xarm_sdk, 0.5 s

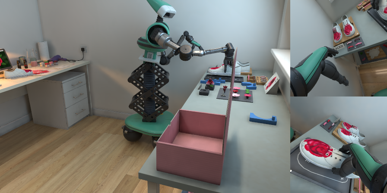R 618 -248 69, -2 1 -100, 26 97 0, 53, tips 16 16 124, 21 84 126, 4 82 125, -13 80 122, -28 84 109. L 416 113 138, 0 0 -100, -100 0 0, 96, tips 15 12 123, 21 -106 124, 4 -106 125, -13 -107 122, -28 -104 102. Base. Camera 164 -2180 519, -10 94 -34, 99 10 -2
right.set_servo_cartesian([618.4, -248.2, 68.8, 179.8, -1.1, 164.8])
right.set_gripper_position(466)
right.move_thumb(15.9, 15.5, 124.3)
right.move_index(21.0, 84.0, 125.7)
right.move_middle(4.2, 82.2, 125.2)
right.move_ring(-12.8, 80.3, 121.6)
right.move_little(-27.5, 84.0, 109.4)
left.set_servo_cartesian([415.7, 112.8, 137.8, 180.0, 0.0, -90.0])
left.set_gripper_position(850)
left.move_thumb(15.1, 12.0, 123.1)
left.move_index(21.1, -105.7, 124.2)
left.move_middle(4.0, -106.2, 125.3)
left.move_ring(-12.5, -106.9, 121.6)
left.move_little(-28.1, -104.4, 102.2)
base.move(0.0, 0.0, 0.0)

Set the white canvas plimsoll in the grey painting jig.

right.set_servo_cartesian([617.8, -265.8, 60.4, 179.9, -1.1, 164.8])
right.set_gripper_position(337)
right.move_thumb(14.7, 44.5, 117.3)
right.move_index(20.9, 66.9, 123.9)
right.move_middle(4.0, 72.5, 123.4)
right.move_ring(-12.6, 75.5, 121.3)
right.move_little(-27.5, 84.0, 109.3)
left.set_servo_cartesian([415.6, 113.2, 137.9, 180.0, 0.0, -90.0])
